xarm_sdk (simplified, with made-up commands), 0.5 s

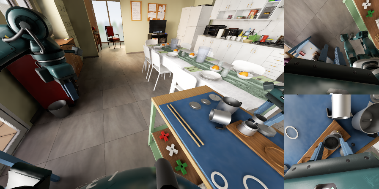R 475 -462 974, -1 13 -99, 100 -8 -2, 52. L 334 320 1095, -1 1 -100, -41 -91 0, 23. Base. Head 11 39. Camera 114 16 1314, 77 15 -62, 19 -98 0
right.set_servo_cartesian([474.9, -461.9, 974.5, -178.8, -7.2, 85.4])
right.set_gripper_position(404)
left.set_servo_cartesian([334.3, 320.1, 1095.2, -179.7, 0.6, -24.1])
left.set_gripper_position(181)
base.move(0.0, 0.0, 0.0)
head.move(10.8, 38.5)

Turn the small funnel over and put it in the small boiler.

right.set_servo_cartesian([481.8, -496.1, 961.1, -179.5, -0.8, 82.3])
right.set_gripper_position(327)
left.set_servo_cartesian([334.2, 320.0, 1095.2, -179.8, 0.6, -24.1])
base.move(0.0, -0.1, 0.0)
